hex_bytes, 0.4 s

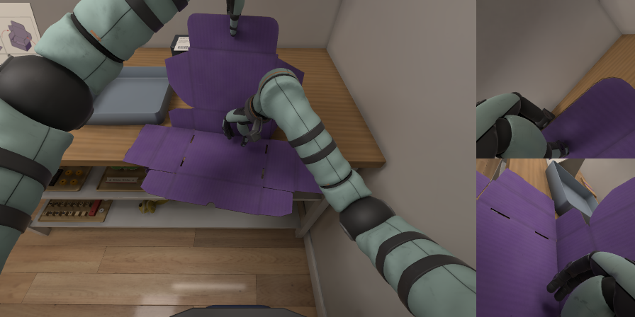R -4 407 379, 0 100 -1, -76 0 65, 31, tips 13 17 104, 18 61 105, 3 61 105. L -8 178 474, -1 99 16, 0 16 -99, 0, tips 11 -38 103, 18 -48 106, 4 -50 107. Base. Head 0 40. Camera 1284, 0 79 61, 100 0 0

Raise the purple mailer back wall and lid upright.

7EF80C8F28067F18049BE8008008008008008008008008007FF89081D7C281A876FFF800800800800800800800800800800800800800800
